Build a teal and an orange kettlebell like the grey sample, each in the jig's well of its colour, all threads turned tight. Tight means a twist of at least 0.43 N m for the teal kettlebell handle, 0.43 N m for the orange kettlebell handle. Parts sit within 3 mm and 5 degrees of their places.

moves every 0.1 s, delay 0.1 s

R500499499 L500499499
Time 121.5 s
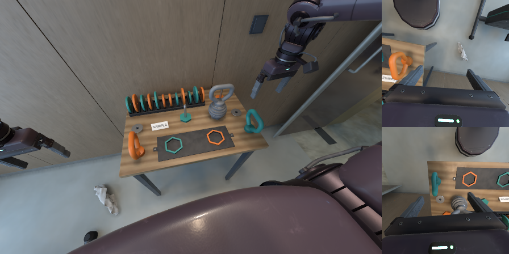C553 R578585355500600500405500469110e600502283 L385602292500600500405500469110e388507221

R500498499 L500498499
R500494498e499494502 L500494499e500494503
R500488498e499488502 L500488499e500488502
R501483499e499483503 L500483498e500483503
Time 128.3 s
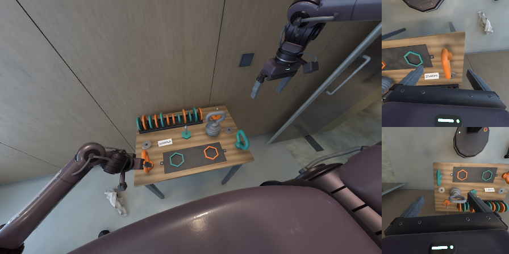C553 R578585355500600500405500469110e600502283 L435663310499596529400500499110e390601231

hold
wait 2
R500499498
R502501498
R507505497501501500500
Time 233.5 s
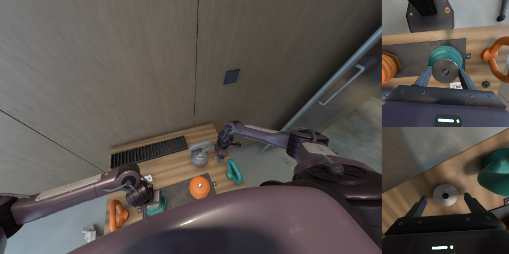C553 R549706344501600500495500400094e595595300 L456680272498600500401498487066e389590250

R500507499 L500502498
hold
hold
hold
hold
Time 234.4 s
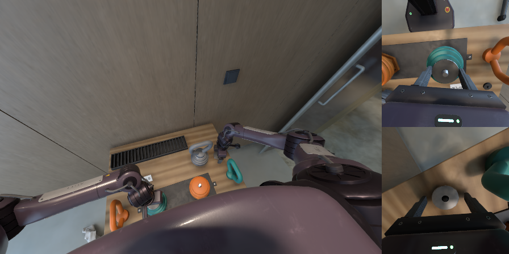C553 R549707344501600500495500400084e594596300 L456683272498600500401498487066e390592250

R499498499500500500460
R499499499500500500460
R499499499500500500490
R500496499500500500490 L500498499
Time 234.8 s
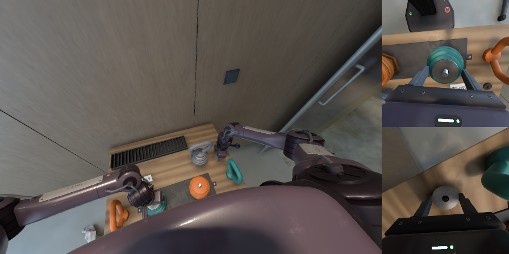C553 R549707344501600500495500400066e594596300 L456682272498600500401498487082e390591250

R501485500500500500490 L500491499
R503473501 L499484498500500500478
R508462502 L496482497
R511455501e518477501 L492484496499499499500e491484501
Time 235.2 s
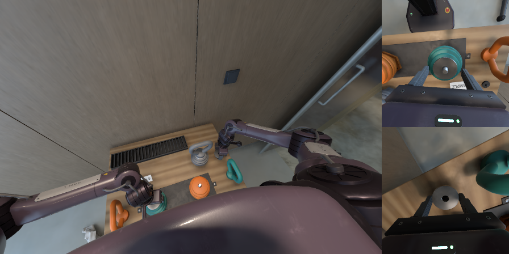C553 R551697345500600500495500400066e599591299 L456677271498600500401498487077e389590250

R509452496499500501500e519475499 L484485495499498498500e484476495
R503452488 L477485494499497498500e480477483
R493458476 L472485491499497497500e480478472
R484466467 L470485491499497497500
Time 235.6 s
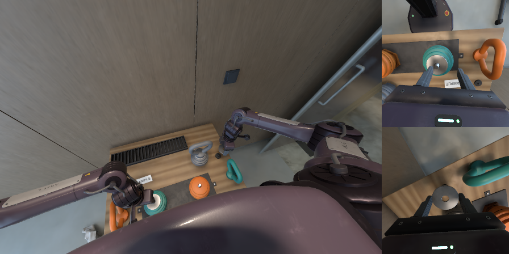C553 R551675338500600500495500400066e607581297 L445670269502600498402502482060e380580243

R477474461499500500500 L469486491499496497500
R474480458 L469488490499495498500
R471485458e494501507 L467492490500494500500
R470489458e489497515 L467497489501493501500
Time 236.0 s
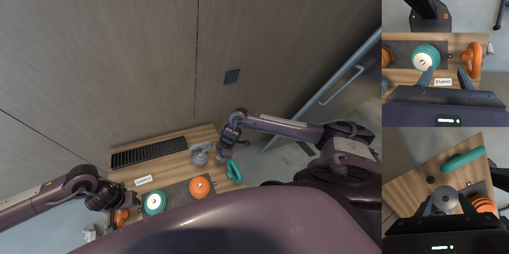C553 R540667320499600499495499400066e608580298 L431665265504600498403503474060e374570227

R469491459e484497520 L467501488501494502500
R468493458e478500523 L467504488501495502500
R467496459e469502526 L469505489501496502500
R466501461500500500500e461503529 L473506490501497502500
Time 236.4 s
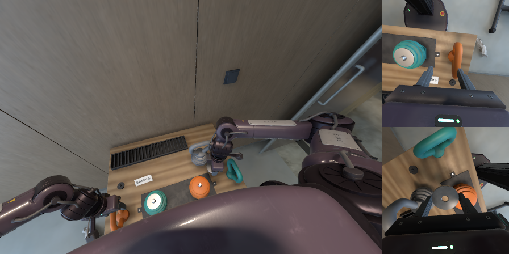C553 R527665305500600499495499400066e599580308 L418667261502600499405502468060e373564213

R468511466501500500500e456503528 L481508493501497502500
R473520472e456506521 L488509495
R481523480500500500500e468509511 L495505497500499501500
R490521486e482512502
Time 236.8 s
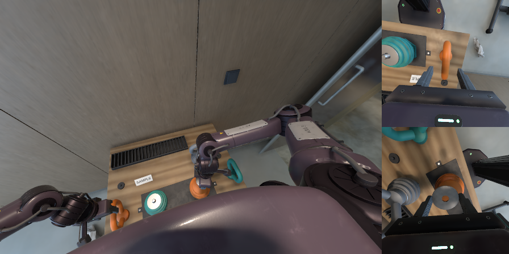C553 R515674292500600500495500400066e582583317 L413670259500600500406500465060e374562209

R497512492e493508499
R501503497
hold
hold
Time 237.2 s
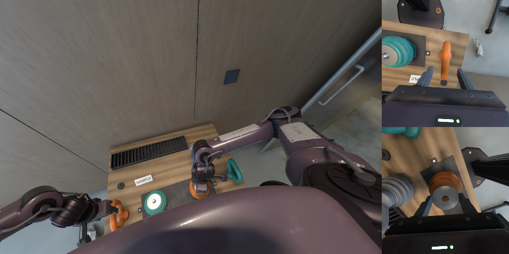C553 R514676291500600500495500400066e580585317 L412670259500600500406500465060e373562209

hold
hold
hold
R502500500 L502499500
hold
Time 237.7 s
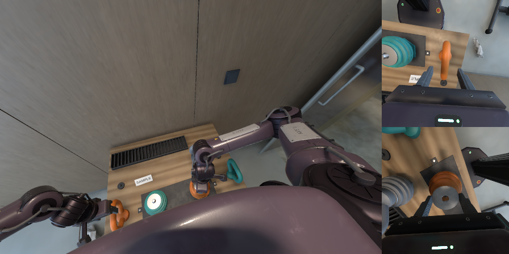C553 R514676291500600500495500400066e580584317 L413670259500600500406500465060e373562209

hold
hold
R502502500500500501500 L502510499
R503505500500500503500 L503520499501499500500
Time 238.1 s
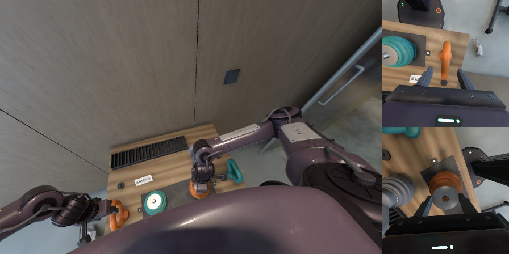C553 R514677291500600500495500400066e581585317 L413672259500600500406500465060e373563210

R503505499 L503524499
R503504499 L501525499
R502504499 L501522500
R500504499 L501518500
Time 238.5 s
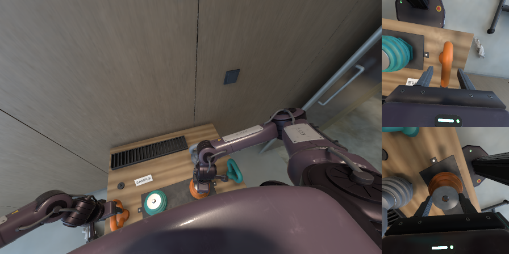C553 R515679291497600500495500400066e583585315 L413683259500600500407500464060e373568213

R501503500 L501514499
R501503500 L501511499
R502502499 L501506499
hold
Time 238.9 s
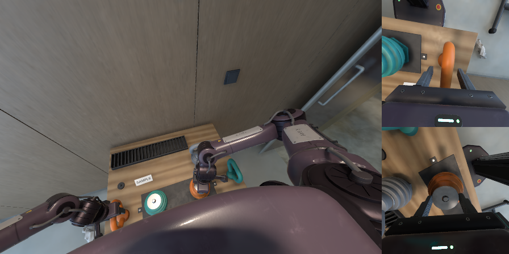C553 R515681291497600500495500400066e583586315 L413688259500600500407500464060e374570215

hold
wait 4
L502499500
hold
hold
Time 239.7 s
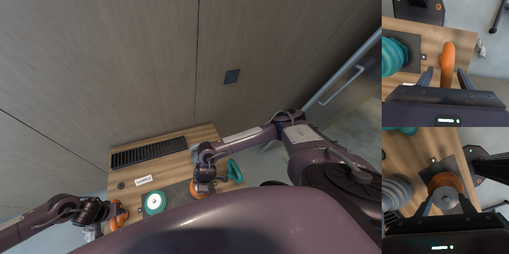C553 R515681291497600500495500400066e583586315 L413688259500600500407500464060e374570215

hold
R501503500 L501499499500500500460
R502507500500500500516 L501499499500500500460
R502506500 L501499500500500500460
hold
